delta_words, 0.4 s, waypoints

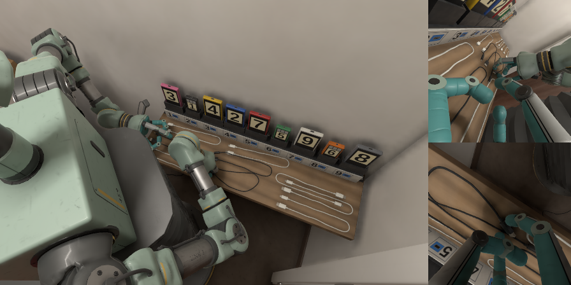R -46 885 359, 31 95 6, -87 26 43, 30, tips 0 28 101, 17 10 147, -19 11 146. L -208 812 472, 94 16 -30, 12 -98 -14, 10, tips 0 -1 147, 16 -9 109, -17 -10 108. Base. Camera 1705, -4 88 48, 100 5 0

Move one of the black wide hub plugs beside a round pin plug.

R right 1 up 4 away 1 tipaway 0 open 4t500500501i505504499m500500500 L right 0 close 1t500500500i500500500m500500500 B500500500
